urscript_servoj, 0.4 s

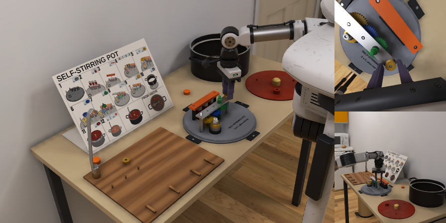R joints 74 111 -86 118 111 -84 156, 650 -90 102, 0 0 -100, 92 -38 0, 34. Torso joints 540. Base. Camera -193 831 835, 67 -50 -54, -63 -78 -6
servoj([1.2949, 1.9410, -1.4993, 2.0549, 1.9305, -1.4574, 2.7161])
rq_move(177)
set_torso([0.540])
set_base([0.000, 0.000, 0.0000])

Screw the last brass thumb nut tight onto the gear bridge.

servoj([1.2897, 1.9430, -1.4730, 2.0438, 1.9448, -1.4822, 2.6998])
rq_move(163)
set_base([0.000, 0.000, 0.0001])
